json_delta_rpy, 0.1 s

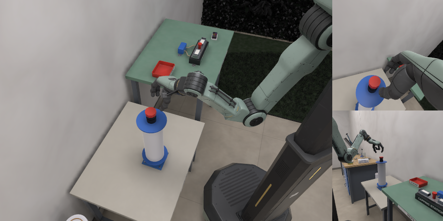R 312 478 502, 13 28 -95, 99 -5 12, 60, tips 19 16 148, 31 95 150, 8 96 150, -13 48 79. Base. Camera -367 730 1300, 59 -25 -77, -40 -91 -2

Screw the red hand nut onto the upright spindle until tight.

{"arm": {"position": {"x": -3.4, "y": -7.1, "z": 4.8}, "rotation": {"roll": 1.5, "pitch": -0.6, "yaw": 0.0}}}
